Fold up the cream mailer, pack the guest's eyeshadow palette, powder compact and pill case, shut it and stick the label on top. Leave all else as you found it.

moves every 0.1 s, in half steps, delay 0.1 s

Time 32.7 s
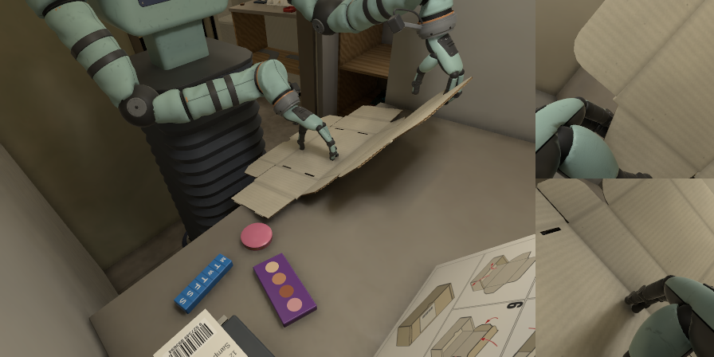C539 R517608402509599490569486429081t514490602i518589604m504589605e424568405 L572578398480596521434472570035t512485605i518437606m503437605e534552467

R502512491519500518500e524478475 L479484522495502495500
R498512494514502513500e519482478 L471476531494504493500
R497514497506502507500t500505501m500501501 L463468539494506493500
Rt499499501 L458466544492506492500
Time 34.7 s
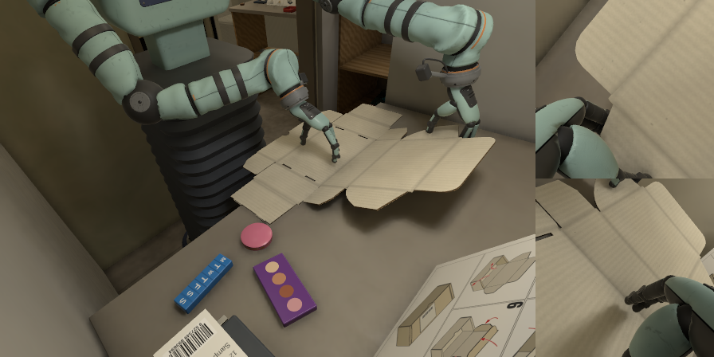C539 R517605401500600500569500427081t513491603i518589604m503591606e428564402 L580598390472591530437459566035t512485605i517437606m503437605e536535452

hold
hold
hold
R498498499 L495496503
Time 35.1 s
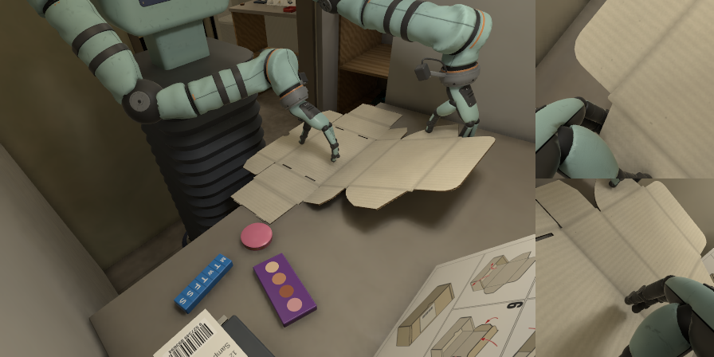C539 R517605401500600500569500427081t513489603i518589604m503590606e428564402 L580598390472591530437459566035t512485605i517437606m503437605e536535452

hold
hold
hold
R483478482500488500500t499506502i500498501m500497500
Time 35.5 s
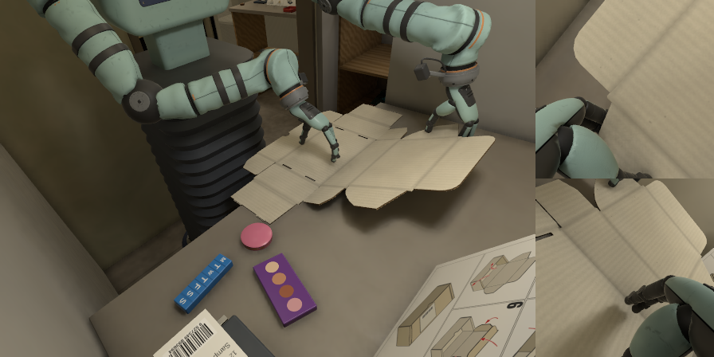C539 R517605401500600500569500427081t513489603i518589604m503590606e428564402 L580598390472591530437459566035t512485605i517437606m503437605e536535452

R464462460500474500500t499509501i500493501m500492499
R448472439502462499500i500489501m500488500e438486415
R439490425502452499500t500505500i500494500m500495500
R435498420500448500500t500504500i500496500m500495500
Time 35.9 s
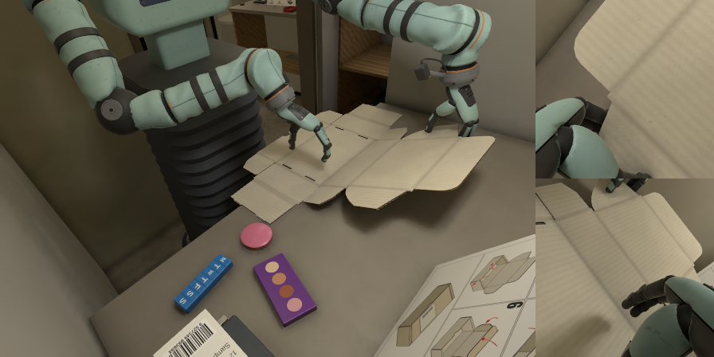C539 R507600389500600500586500449069t512498604i518579605m503580605e414562385 L580598390472591530437459566035t512485605i517437606m503437605e536535452

R435498420500448500500t500504501m500498500
R436498422501448502500t501512501i500493501m500495500 L497496503
R438498423502448501500t500502500i500499500m500499500
R444504430502454499500t500507500i500495500m500498500
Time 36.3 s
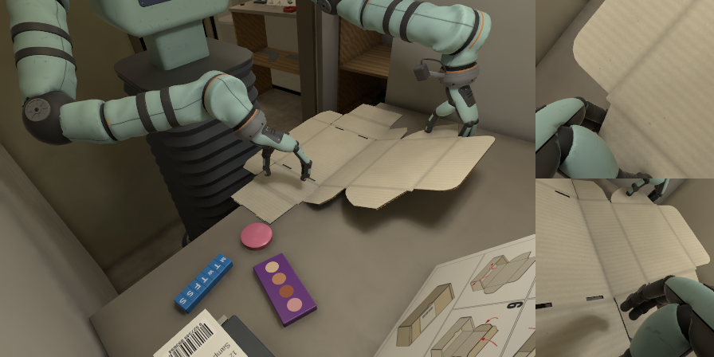C539 R494601372499600500599501487057t513506605i518575606m503577605e397550368 L579598390472591530437459566035t512485605i517437606m503437605e536535452

R455514442502462499500t500495499i500502499m500501500
R472532464500478500500
R488544487i500503500
R497540497
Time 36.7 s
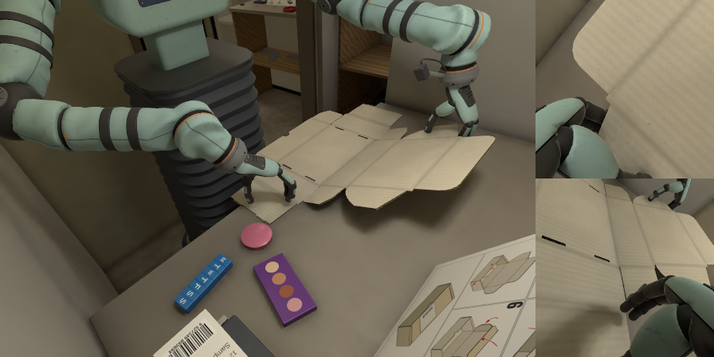C539 R487608363500600500600500505062t513502605i518577605m503578605e393546365 L579598389472591530437459566035t512485605i517437606m503437605e536535452

R501528502 L497492505
R494528502 L489468511495500497500
R494528502 L482442519492500492500
Rm501503501 L474430528491500490500i500500499
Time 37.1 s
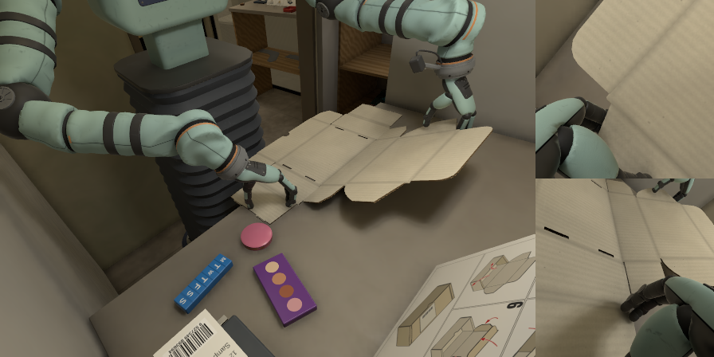C539 R488608363501600500600499505064t512500604i517577605m503576604e394547365 L577591392475593526436464568035t512485605i517437606m503437605e536543459

L468430535491500490500
L461434541490502492500
Ri501501500m501504502 L457438547490504492500
Rt501502501 L452446552491506490500
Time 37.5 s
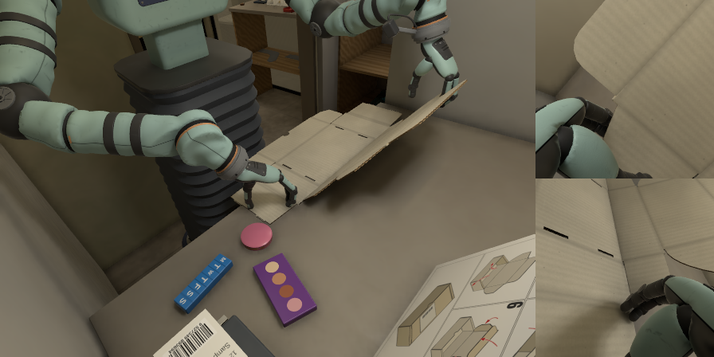C539 R488608363501600500600499505064t512500604i518577605m503576605e394547365 L569577401483597518434476571035t512485605i517436605m503437605e532556471

Rm501505502 L447454558491508490500e474542550
Ri500502500 L442466561484508488500i501501500
Rm501506502 L439478566479508483500
L438492569476508481500i500503501
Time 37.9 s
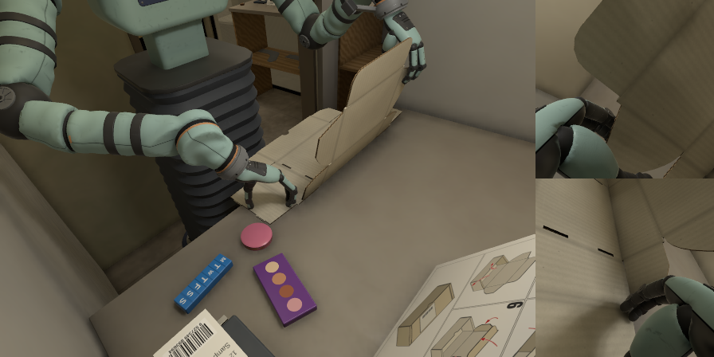C539 R488608363501600500600499505063t512500605i518577606m504576605e394547365 L557569415496600505437493577036t512485605i518435605m503436605e524566486

Rm501507502 L436508571474510480500
R494528502m501507501 L438524569474510480500
Rt501503500 L440536564474510482500i500504499
Ri500501499m501508501 L445546558473510483500
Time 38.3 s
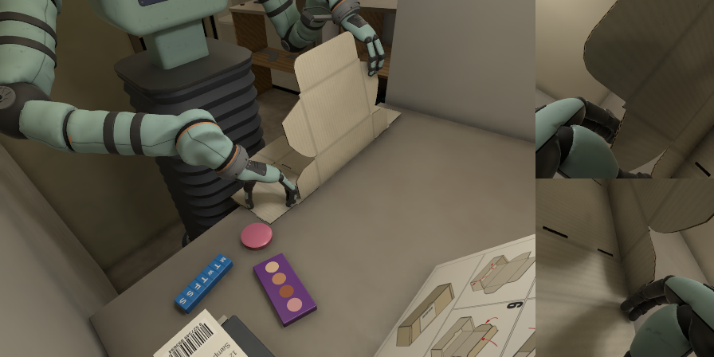C539 R488608363501600499600499505064t512501605i518578606m504576605e394547365 L544574429512598485443519580035t512485605i518436606m503437605e510573515

L450556553473510483500i500503499
Rm501508502 L455564549473508483500
Rt502502501i500499500 L462572543471508483500
L470580535471508483500
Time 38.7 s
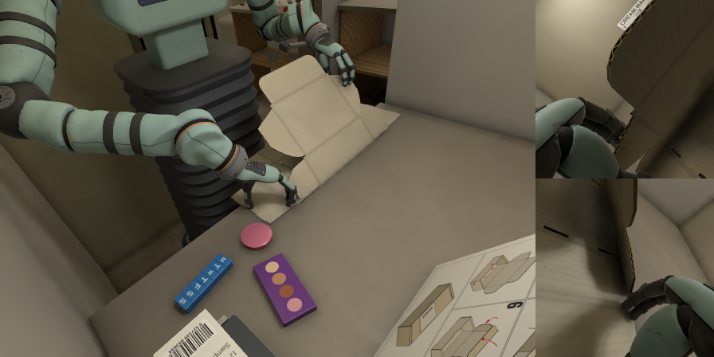C539 R487608363501600499600499505064t512502604i518579605m504577605e394547365 L534587440523590463453544576034t512485605i518438605m503437605e490567543

L476582527473508484500i500501500
Rm501508502 L484558517483506490500
L493526504i500502500
Rt503501501 L501508498500500500500
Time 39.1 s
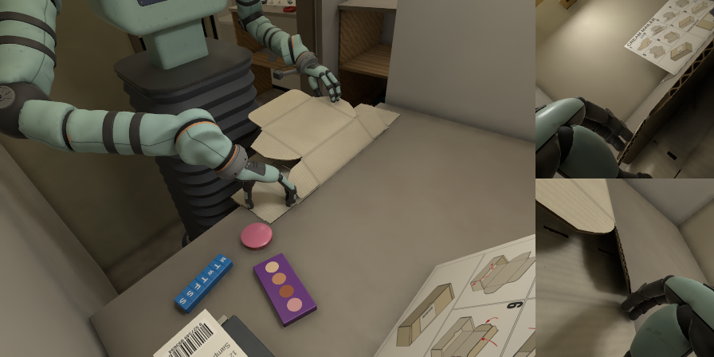C539 R488608363501600499600499505063t512502605i518578605m504577605e394547365 L530598444528582450460557571036t512485605i518435605m503437605e480564548

Li500504500
Rt503501500
Rm500509501 Li500505499
Rt503500500
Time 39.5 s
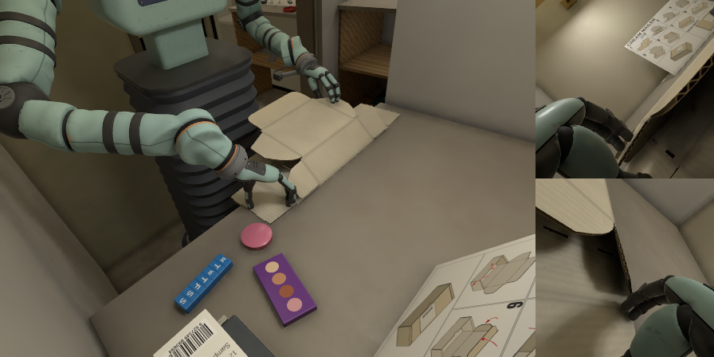C539 R488608363501600499600499505063t512502605i518578605m504577605e394547365 L530598444528582450459558571035t512485605i518436606m503437605e480564548

hold
hold
Rt504500500m500509501
hold
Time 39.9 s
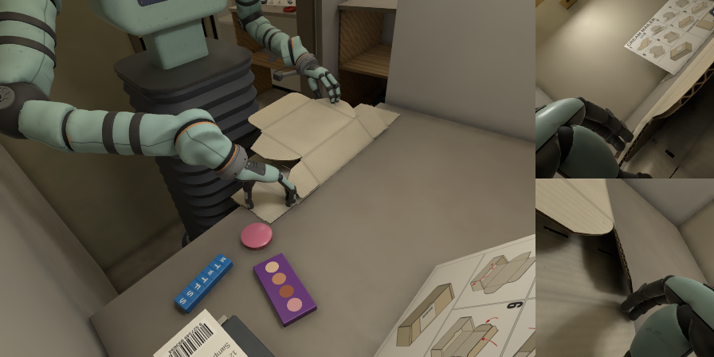C539 R488608363501600499600499505063t512502605i518578605m503577605e394547365 L530598444528582450459557571035t512485605i518437605m503437605e480564548

Rm500510501
hold
hold
Rt504499501 Li501504500
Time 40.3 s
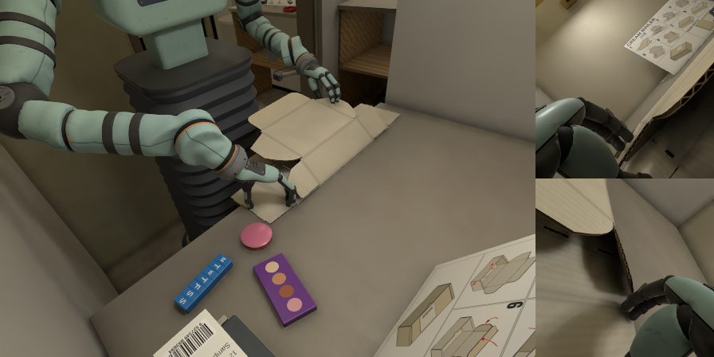C539 R487608363501600499600499505063t512502604i518578605m503577605e394547365 L530598444528582450459557571035t512485605i518437605m503437605e480564548

L503498495
L514466484512498507500
Rt505499500 L527426468527494516500
L538412455534492520500
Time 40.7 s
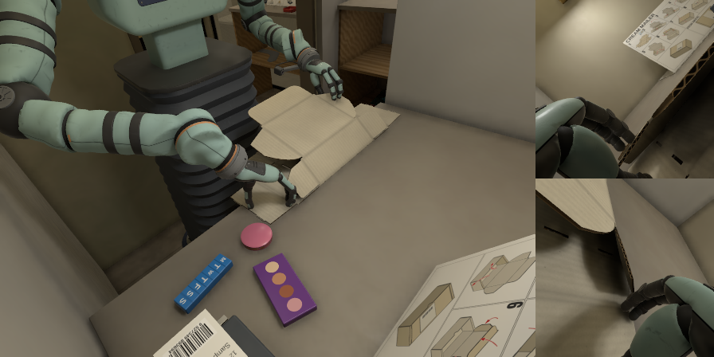C539 R487608363501600499600499505063t512502605i518578605m503577605e394547365 L533590441525588459455548575033t512485605i519440605m503437605e488565545

Rm501510501 L547414444535490522500i499500500
Rt505498500 L555422435535490524500i499498500
Rt505498500m500511501 L564434429537490523500i499497500
Rt505498500 L572448421537490523500
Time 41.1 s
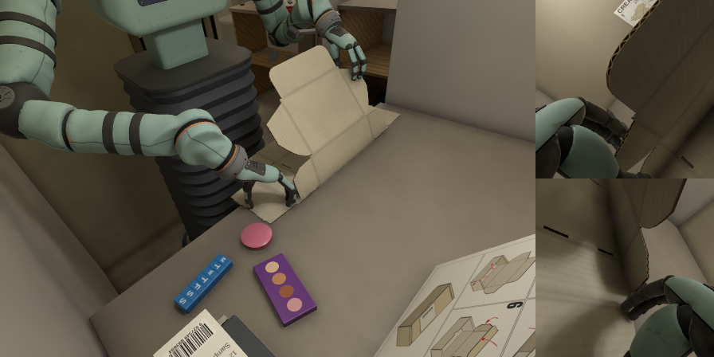C539 R488608363501600499600499505063t512501605i518578605m504577605e394547365 L544574429510598484443519580034t512484605i518438605m503437605e511573515

L575462418535490524500
L567478432528492519500
L558496453523492515500
Rm499512501 L556506470518494512500
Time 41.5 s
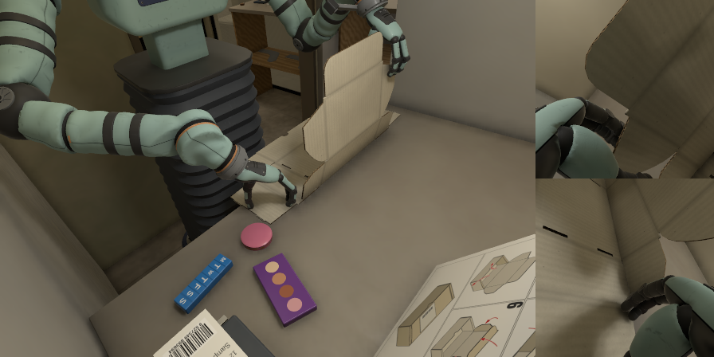C539 R488608363501600499600499505064t513501604i518578605m504577605e394547365 L558569415494600506437492577035t512484605i517437605m503437605e525566486

Rm499513500 L557508481515494510500
L565510503513496509500
L574510528507498504500
L553506527502498501500
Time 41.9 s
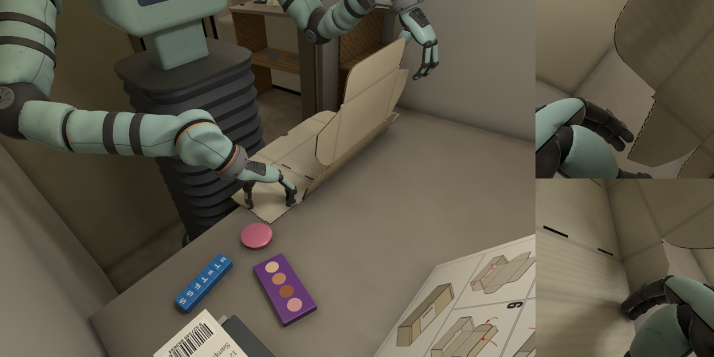C539 R488608363501600499600499505064t513501604i518578605m504577605e394547365 L571571416487598515436480574035t512484605i517437605m503437605e533559483

Rm499513501 L522502513
hold
Rm499514501
hold
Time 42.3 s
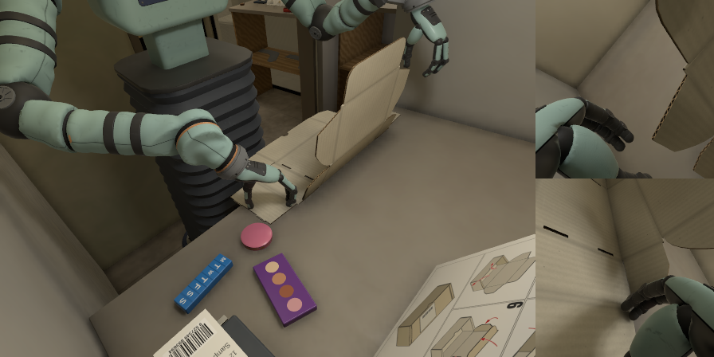C539 R488608363501600499600499505064t513501604i518578605m504577605e394547365 L574571418487598515436480574035t512484605i517437605m503437605e534559484

hold
L503502497
L505504495
Rt505498500 L505502495
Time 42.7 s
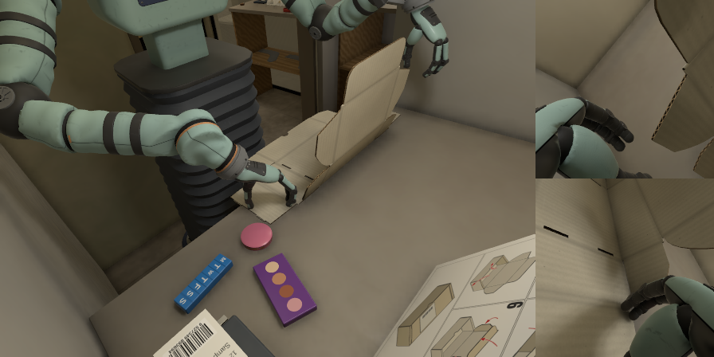C539 R488608363501600499600499505064t513501604i518578605m504577605e394547365 L574571418487598515436480574035t512484605i517437605m503437605e534559484

Rm498514501
Rm498515501
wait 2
R495528497 L502500493
R496528493 L503500487 B497501501
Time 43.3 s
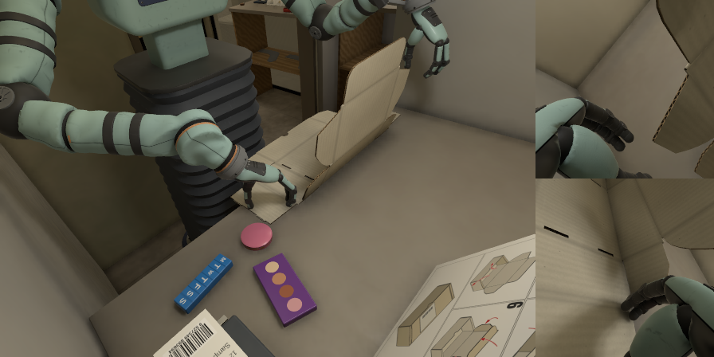C539 R488608363501600499600499505064t513501604i518578605m504578605e394547365 L575571417487598515436480574035t512484605i517437605m503437605e534559483

R496528486 L503500481 B495502502
R495528483 L503500479500502500500 B493503503
R496528478501504504500 L503500472 B490504503
R495528474 L504498468 B489505504
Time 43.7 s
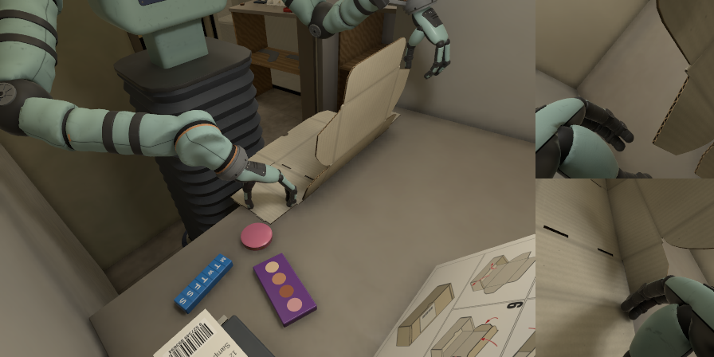C539 R488608363501600500600499505064t514501604i518578605m504578605e394546367 L574572417487598515436480574035t512484605i517437605m503437605e533557484

R495528472 L505498465500502500500 B488506505
R496528470502504501500 L506500459 B487506505
R498528469t503498501 L506500461500502500500 B486506504
R496528470501504504500 L504500462 B486506504
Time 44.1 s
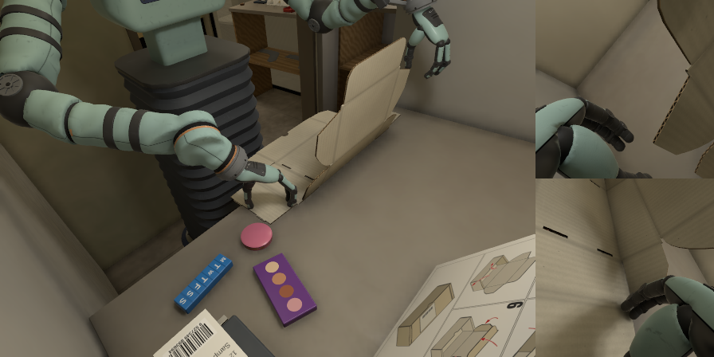C539 R488608363502600500600498505065t513501604i518578605m503580605e396544372 L575572417487598515436480574035t512484605i517437605m503437605e533553486

R495528472 L502500462 B487505505
R495528472t503496500 L503498464499502498500 B489505505
R496528476501502502500t501502500i500496501m500502500 L504498468 B490504504
R497530480t501510500i500492501m501497500 L505500474500502500500 B491504503
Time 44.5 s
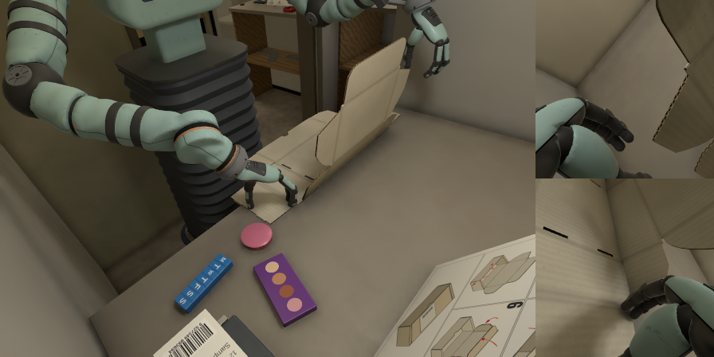C539 R488608363501600499600499505065t513501605i518577605m503580605e397543376 L575571418487598515435480574035t512484605i517437605m503437605e532550487

R494528487t501518500i500488501m501494500 L503502481 B494503502
R494528493t501519500 L503500487 B496502501
R493528498502502501500t501517500i500491500 L502500491
Rt501515500i500492500m501496500
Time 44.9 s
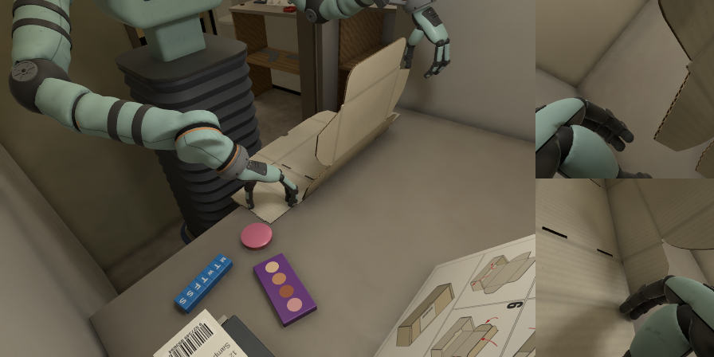C539 R488608363501600500600499504063t512501605i518575606m503579605e398543378 L575572418487598515436480574035t512484605i517437605m503437605e532549488

Rt501513500i500494500
R494528502t501512500i500496500 L499500496
Rt501509500i500498500m500497500
Rt501507500i500499500m500498500
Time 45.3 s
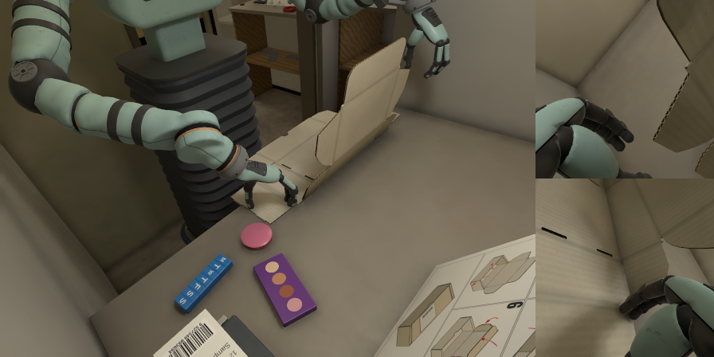C539 R488608363501600500600499504063t512500604i518574605m503578604e398543378 L575572418487598515435480574035t512484605i517437605m503437605e532549488

Rt501506501i500500501
Rt501505501i500501501m500498501
Rt501504501
Rt501503501i500502500
R499502498500500500500t501502500
R498514501501500502500
R495526503m500499500
